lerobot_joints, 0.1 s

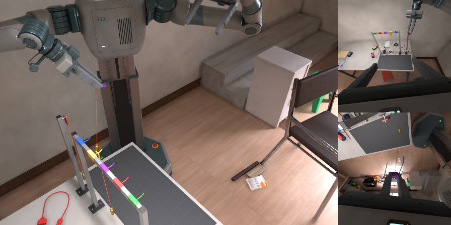R joints 101 53 -81 117 -60 70 -27, 506 -125 502, -2 58 -81, -100 -4 0, 19. L joints 55 69 2 130 -63 90 8, 426 296 628, 43 -66 -61, -83 -56 1, 128. Torso joints 858. Base. Camera 1385 -120 1089, -73 21 -65, 29 96 0
{"right_j1.pos": 100.7, "right_j2.pos": 52.9, "right_j3.pos": -80.9, "right_j4.pos": 117.0, "right_j5.pos": -60.2, "right_j6.pos": 70.5, "right_j7.pos": -27.2, "right_grip.pos": 15, "left_j1.pos": 55.4, "left_j2.pos": 68.6, "left_j3.pos": 2.0, "left_j4.pos": 129.6, "left_j5.pos": -62.6, "left_j6.pos": 89.6, "left_j7.pos": 8.4, "left_grip.pos": 100, "t1.pos": 858.3, "forward.pos": 0.0, "left.pos": 0.0, "turn_left.pos": 0.0}

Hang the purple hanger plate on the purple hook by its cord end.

{"right_j1.pos": 100.6, "right_j2.pos": 53.3, "right_j3.pos": -80.8, "right_j4.pos": 116.9, "right_j5.pos": -60.0, "right_j6.pos": 70.6, "right_j7.pos": -27.7, "right_grip.pos": 0, "left_j1.pos": 56.4, "left_j2.pos": 68.4, "left_j3.pos": 1.2, "left_j4.pos": 129.8, "left_j5.pos": -62.8, "left_j6.pos": 89.6, "left_j7.pos": 8.9, "left_grip.pos": 100, "t1.pos": 858.3, "forward.pos": 10.9, "left.pos": 51.5, "turn_left.pos": -4.6}
